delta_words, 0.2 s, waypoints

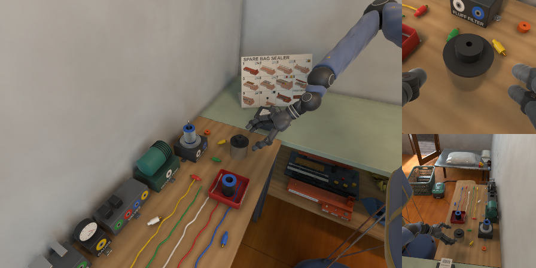R 207 616 701, -73 68 3, 4 0 100, 108, tips 0 -66 176, 15 64 178, -15 64 178. Camera 725, -3 64 76, 100 5 0

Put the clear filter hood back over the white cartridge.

R left 24 down 22 away 1 tipaway 0 open 1t500500500i500500500m500500500
